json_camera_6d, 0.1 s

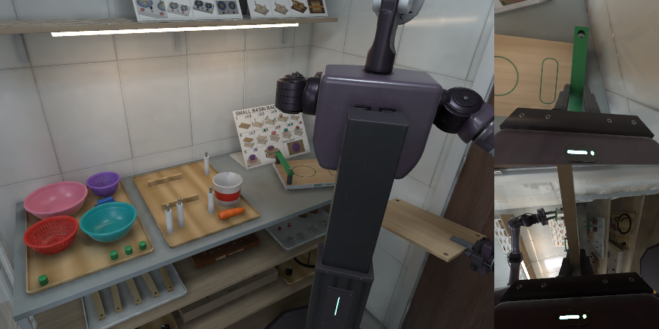R 733 275 1169, -50 -30 81, 4 93 37, 12. L 502 -61 1602, -8 67 74, 98 -8 18, 25. Base. Camera 823, 2 -88 -48
{"right": {"position": [0.733, 0.275, 1.169], "rotation": [0.863, -0.219, 0.456, 0.043, 0.930, 0.366], "gripper": 0.012}, "left": {"position": [0.502, -0.061, 1.602], "rotation": [-0.182, -0.741, 0.647, 0.980, -0.080, 0.184], "gripper": 0.025}, "base": [0.000, 0.000, 0.000]}

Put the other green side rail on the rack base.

{"right": {"position": [0.733, 0.273, 1.168], "rotation": [0.863, -0.219, 0.455, 0.031, 0.922, 0.386], "gripper": 0.000}, "left": {"position": [0.500, -0.058, 1.601], "rotation": [-0.181, -0.740, 0.648, 0.980, -0.078, 0.185], "gripper": 0.000}, "base": [0.000, 0.000, 0.000]}
